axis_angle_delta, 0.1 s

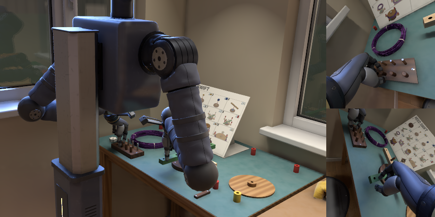R 277 16 84, 0 0 -100, 72 70 0, 9, tips 15 30 125, 16 64 126, 6 43 75, -10 40 66, -21 39 59. L 266 319 44, 0 0 -100, -86 -50 0, 10, tips 15 -29 125, 15 -64 125, 6 -44 74, -10 -40 66, -21 -39 59. Base. Camera -588 -953 658, 63 73 -28, 76 -64 4

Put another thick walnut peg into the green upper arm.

right position: 0.0 0.0 0.0; gripper: 0.9; thumb: 0.0 0.0 0.0; index: 0.0 0.0 0.0; middle: 0.0 0.0 0.0; ring: 0.0 0.0 0.0; little: 0.0 0.0 0.0
left position: 0.0 0.0 0.0; gripper: 0.2; thumb: -0.1 -0.6 -0.1; index: 0.0 0.5 0.0; middle: 0.0 0.0 0.0; ring: 0.0 0.0 0.0; little: 0.1 0.0 -0.1
base: 0.0 0.0 0.0
